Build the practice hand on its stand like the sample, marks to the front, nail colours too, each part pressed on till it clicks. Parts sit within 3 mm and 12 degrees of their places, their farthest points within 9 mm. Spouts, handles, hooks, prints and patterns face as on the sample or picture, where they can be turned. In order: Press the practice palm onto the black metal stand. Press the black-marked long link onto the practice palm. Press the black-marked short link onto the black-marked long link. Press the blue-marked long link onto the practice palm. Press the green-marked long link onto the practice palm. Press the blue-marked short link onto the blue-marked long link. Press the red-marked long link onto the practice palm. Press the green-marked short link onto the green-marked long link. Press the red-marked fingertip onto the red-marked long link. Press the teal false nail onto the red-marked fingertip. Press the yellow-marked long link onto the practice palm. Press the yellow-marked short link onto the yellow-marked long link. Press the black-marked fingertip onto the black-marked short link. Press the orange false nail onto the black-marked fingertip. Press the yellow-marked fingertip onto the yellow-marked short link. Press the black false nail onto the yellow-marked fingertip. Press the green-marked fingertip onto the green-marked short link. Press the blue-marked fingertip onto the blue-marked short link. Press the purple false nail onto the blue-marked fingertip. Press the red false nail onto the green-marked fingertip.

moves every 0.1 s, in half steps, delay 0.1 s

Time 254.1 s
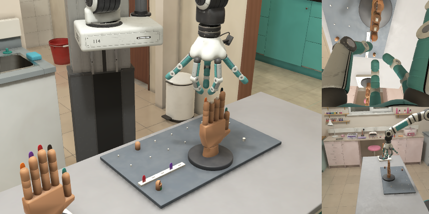C525 R530604501500600500471500404036t500474646i610464632m516521647r484521647l390464632e478499579

R446544449500592500500i503499497l497499497
R446566449500592500500r499502500
R444580449498590501500i503499497
R444588449498590501500
R444588449498590499500
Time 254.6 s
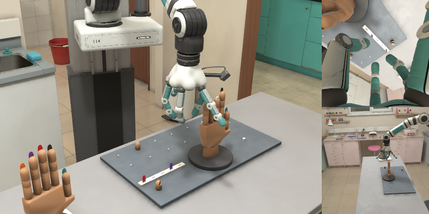C525 R515623487499600500408499461045t500470647i611464631m518525647r482524647l389464631e476511567

R444588449498590499500
R446586449500590500500
R450580454500584500500
R456570460498572501500
R470546473498548499500
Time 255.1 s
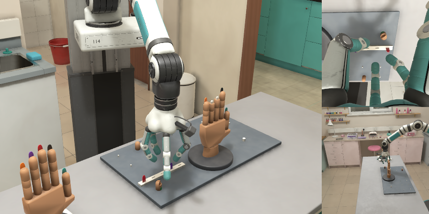C525 R502646473499600501408499539045t500470647i611464631m518525647r482525647l389464631e472529555

R482524486498526499500
R491506496498512501500
R496500501
hold
hold
R499506502500496500500t500502500i502499498m499498500r502498500
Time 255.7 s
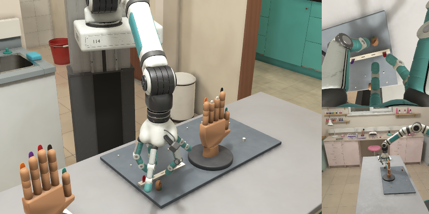C525 R499649471500600500413500550045t500470647i611464631m518525647r482525647l389464631e471532553

R499516502500492500500t500506500m497496500r503496500
R498528501499492498500m497496500r503495500
R498534501499494498500t500506500m497496500r503495500
R498540501t500505500m497496500r504495500
R498538501t500505500m497496500r504495500
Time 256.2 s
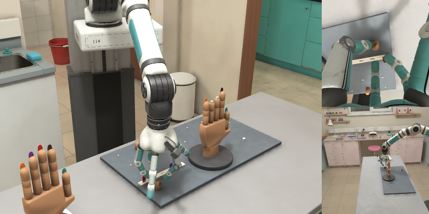C525 R500656471500600500411500545033t500477647i613463629m515520647r485520647l389464631e471538551

R499530502t500506500m497496500r504495500
R499518502t500506500m497496500r504495500
R499510502t500506500m497495500r504495500
R498504501t500506500m497495500r504495500
Rt500506499m496495499r504494499
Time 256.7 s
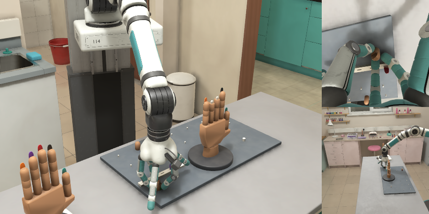C525 R500663471500600500411500545017t500485647i613463629m511514647r491513648l389464631e472542550

Rt500500499m498497499r501499498
Rt500515490i498501501m492489492r509487491l500501500
Rt500529479i496502504m485480483r516477481l503501502
Rt500537469i493502506m480473474r520471473l505502505
Rt500532475i493502506m483477480r518475478l506502505
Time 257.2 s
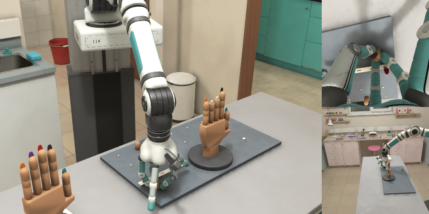C525 R500663471500600500411500545011t500488646i609465633m509512646r492511647l393465634e472542550

Rt500526481i493502506m485481484r514478483l506502504
R497490503i494502505
R497476503l505501503
R498446501l506502504
R501418504500496500500l507502504
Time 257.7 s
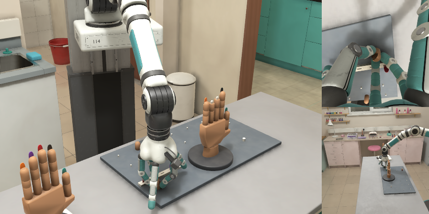C525 R500660471500600500411500545011t500488646i600467640m509512646r492511647l400468640e471538551

R510398514500480500500
R521388523500460500500
R533386536500438500500t500527480m485479483r516477481l503501502
R545386548500422500500t500530476m483477479r518474477l503501501
R550386552501414502500t500533472m481474476r519472474
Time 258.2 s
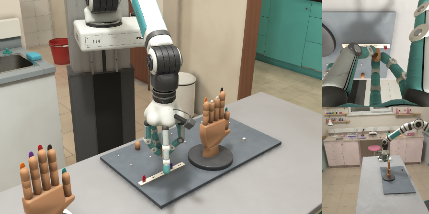C525 R506631477500600499400500510011t500488646i599468641m509512646r492511647l407470644e472516562

R550390552501410502500t500534471m480474475r520471473
R550404552502410499500l501500501
R550424552502410499500
R550454552502410499500
R550480552502408499500
